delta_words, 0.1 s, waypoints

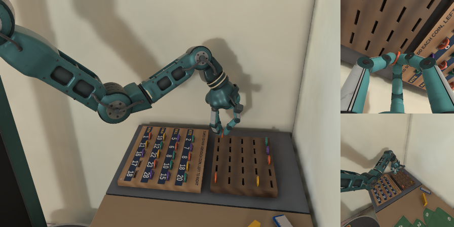R 137 546 859, 1 100 0, -99 1 17, 1, tips 0 -12 153, 7 4 150, -6 4 150. Base. Camera 628, -2 49 87, 100 4 0

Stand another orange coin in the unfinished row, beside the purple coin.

R left 72 down 1 near 20 tipaway 0 close 1t500517490i490491493m511491492 B500500500
